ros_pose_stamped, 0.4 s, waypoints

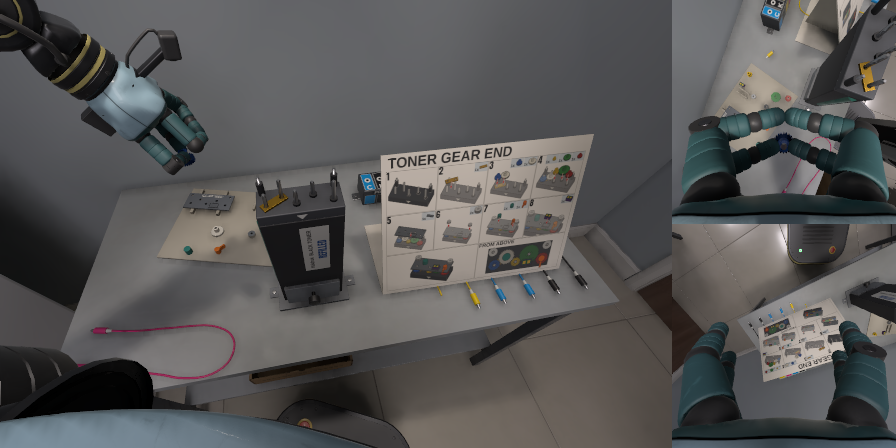R 362 -249 496, 0 0 -100, 0 100 0, 112, tips 19 -66 131, 19 66 131, -19 66 131, -19 -66 131. L 403 295 331, 33 -33 -88, -71 -70 -1, 0, tips 19 8 108, 19 -7 108, -19 -12 109, -19 12 109. Base. Camera 124 19 598, 59 15 -79, 25 -97 0
right_pose: {position: {x: 0.3621, y: -0.2489, z: 0.4956}, orientation: {x: 0.000, y: -1.000, z: 0.001, w: 0.000}}
right_gripper: {position: 0.1117}
right_thumb: {thumb_x: 0.0186, thumb_y: -0.0659, thumb_z: 0.1312}
right_index: {index_x: 0.0186, index_y: 0.0657, index_z: 0.1312}
right_middle: {middle_x: -0.0186, middle_y: 0.0657, middle_z: 0.1312}
right_ring: {ring_x: -0.0186, ring_y: -0.0657, ring_z: 0.1312}
left_pose: {position: {x: 0.4033, y: 0.2955, z: 0.3311}, orientation: {x: 0.894, y: -0.377, z: 0.225, w: 0.089}}
left_gripper: {position: 0.0000}
left_thumb: {thumb_x: 0.0186, thumb_y: 0.0075, thumb_z: 0.1081}
left_index: {index_x: 0.0186, index_y: -0.0066, index_z: 0.1079}
left_middle: {middle_x: -0.0186, middle_y: -0.0119, middle_z: 0.1087}
left_ring: {ring_x: -0.0186, ring_y: 0.0119, ring_z: 0.1090}
base: {forward: 0.0000, left: 0.0000, turn_left: 0.000}

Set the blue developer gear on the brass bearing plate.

right_pose: {position: {x: 0.3622, y: -0.2490, z: 0.4957}, orientation: {x: 0.000, y: -1.000, z: 0.000, w: 0.000}}
left_pose: {position: {x: 0.3636, y: 0.1850, z: 0.3627}, orientation: {x: 0.710, y: -0.661, z: 0.176, w: 0.165}}
left_thumb: {thumb_x: 0.0186, thumb_y: 0.0063, thumb_z: 0.1075}
left_index: {index_x: 0.0186, index_y: -0.0067, index_z: 0.1071}
left_middle: {middle_x: -0.0186, middle_y: -0.0092, middle_z: 0.1076}
left_ring: {ring_x: -0.0186, ring_y: 0.0093, ring_z: 0.1079}
